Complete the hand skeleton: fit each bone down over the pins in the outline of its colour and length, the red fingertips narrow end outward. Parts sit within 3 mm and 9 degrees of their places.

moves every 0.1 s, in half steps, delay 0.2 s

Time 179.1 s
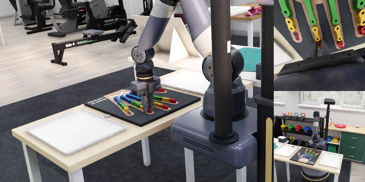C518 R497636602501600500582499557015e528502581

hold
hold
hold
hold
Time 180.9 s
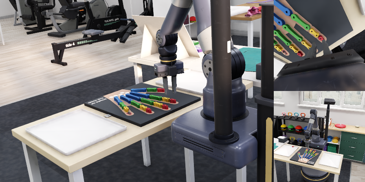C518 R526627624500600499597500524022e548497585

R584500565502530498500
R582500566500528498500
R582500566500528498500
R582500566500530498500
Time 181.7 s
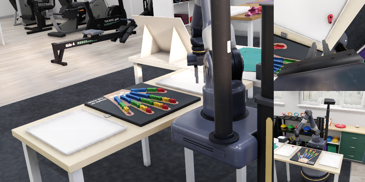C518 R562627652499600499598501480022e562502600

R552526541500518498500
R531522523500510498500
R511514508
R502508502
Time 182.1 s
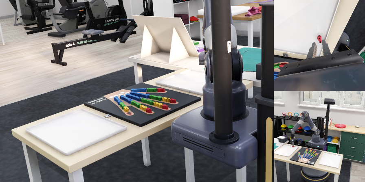C518 R573632660500600499594500467022e567507609

hold
hold
hold
hold
hold
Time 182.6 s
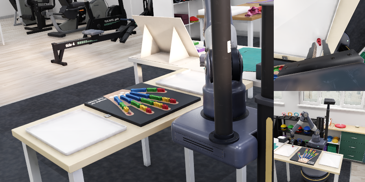C518 R573633661500600499594499467022e567508610

R498498498
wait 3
R500508500
R500516500
R500516498
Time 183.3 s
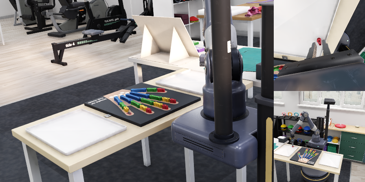C518 R573633660500600499594499467022e567508610

R500510498
R498504500
R496500501
R494500501
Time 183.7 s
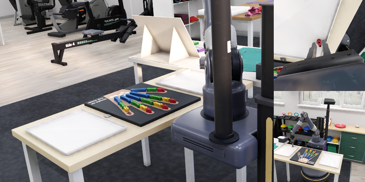C518 R573636660500600499594499467022e567509612

R494500501
R496500501
R498504502
R498510500
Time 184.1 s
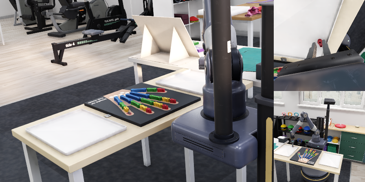C518 R572636661500600499594499467022e566509612

R498512500
R500508498
hold
hold
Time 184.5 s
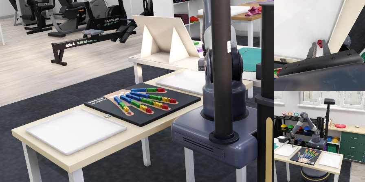C518 R571638661500600499594499467022e566511614

R500498500500502500478
hold
hold
hold
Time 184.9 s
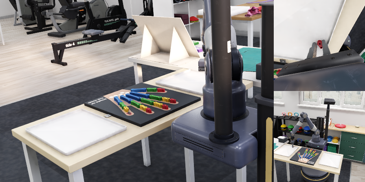C518 R571638661500600499594499466016e566511614

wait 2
R500488498
R498474498
R496460497500498500500
R489456492500496500500
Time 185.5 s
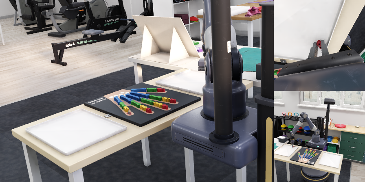C518 R571637661500600499594499466015e566509612

R465458478500492500500
R440468461500488500500
R423482449500486500500
R414494443500484502500
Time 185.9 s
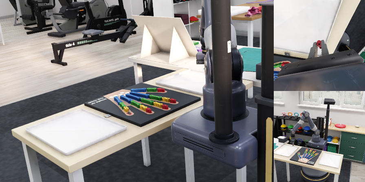C518 R566628658501600500595499470015e562504603

R410500442500482502500
R412500443500482502500
R411500440500482502500
R410500442500484502500
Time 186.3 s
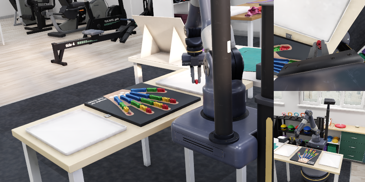C518 R547627646501600500598499482015e554500596

R410500442500484500500
R408498442500482500500
R410498442498482502500
R410500442498482502500
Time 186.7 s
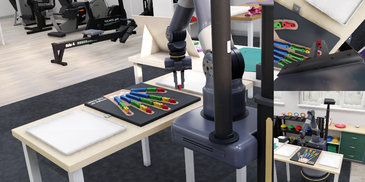C518 R528627634501600500600499495015e546499589

R412500443500482502500
R410500442500482502500
R410500442500482502500
R408500442498482502500
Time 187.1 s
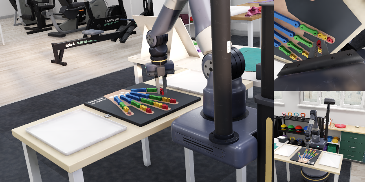C518 R508627622501600500600499509015e538499585

R410504442498482502500
R412510445500484502500
R425516453500486502500
R443518464500488500500
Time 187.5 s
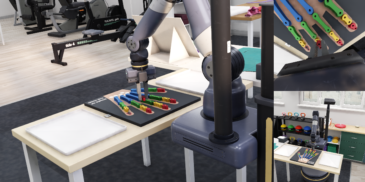C518 R489627610501600500597499522015e528502581

R467516480
R487512492
hold
R502500502500500502500
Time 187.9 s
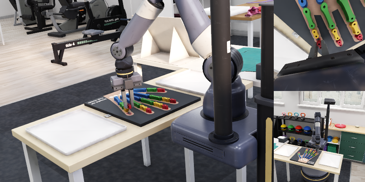C518 R478631603501600501596499529015e521505580

hold
hold
hold
hold
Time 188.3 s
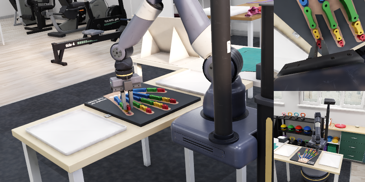C518 R478631604500600500596500529015e521505580

R504500501
hold
hold
R502498500
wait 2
R502504500
R502510500500498500500
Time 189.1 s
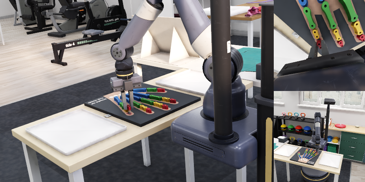C518 R478631604500600500596500529015e521504580

R502514500
R502514500
R502514500
R502512498
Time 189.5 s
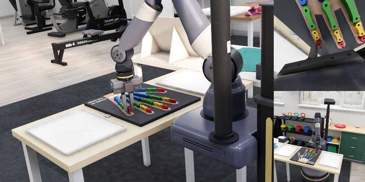C518 R478634604500600500596500530015e520506581

R502508500
hold
R502500500
hold
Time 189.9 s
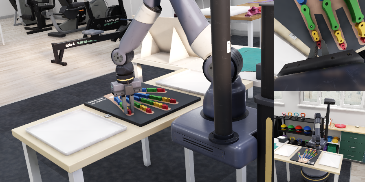C518 R478636604500600500596500530015e518507582

R502500500500500500510
R502500500500500500507
hold
hold
hold
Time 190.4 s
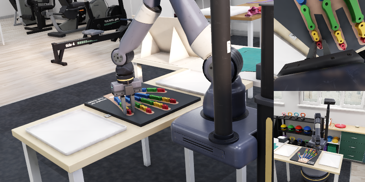C518 R478636604500600500596500530022e518507582

hold
R500486500
R500470500
R502450500
R504432499500500500538
R511420496
R520414491
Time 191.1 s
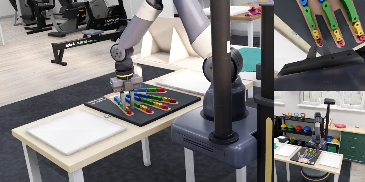C518 R478628604500600500596500530022e525502578

R529418487
R535426484
R533446485
R526466488
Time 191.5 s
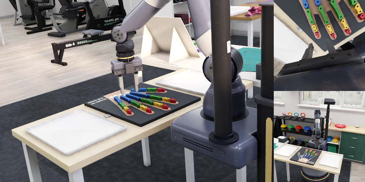C518 R483611601500600501596500530054e540496570

R515482494
hold
R502500500
hold
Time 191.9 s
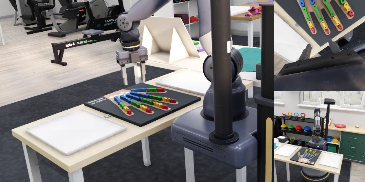C518 R487604599500600501596500529060e546494568

hold
hold
hold
hold
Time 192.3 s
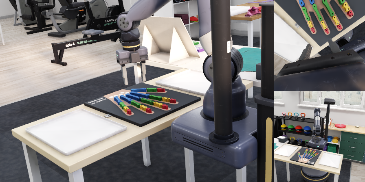C518 R487604599500600501596499529060e546494568

hold
hold
hold
hold
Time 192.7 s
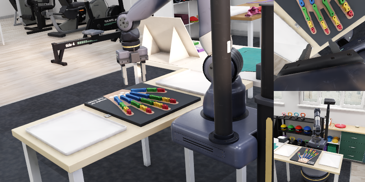C518 R487604599500600501596499529060e546494568

done
